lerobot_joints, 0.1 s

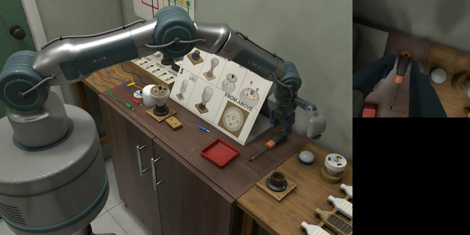R joints 54 71 54 11 43 142, 522 -612 64, 23 -10 -97, -39 -92 0, 38. Torso joints 263. Base. Camera -466 -731 863, 69 39 -62, 46 -88 -4
{"j1.pos": 53.6, "j2.pos": 70.5, "j3.pos": 54.0, "j4.pos": 11.0, "j5.pos": 43.1, "j6.pos": 142.0, "grip.pos": 42, "t1.pos": 263.4, "forward.pos": 0.0, "left.pos": 0.0, "turn_left.pos": 0.0}

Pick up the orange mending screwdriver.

{"j1.pos": 53.5, "j2.pos": 72.5, "j3.pos": 53.6, "j4.pos": 11.3, "j5.pos": 41.8, "j6.pos": 141.2, "grip.pos": 42, "t1.pos": 263.4, "forward.pos": 0.1, "left.pos": 0.1, "turn_left.pos": 0.0}
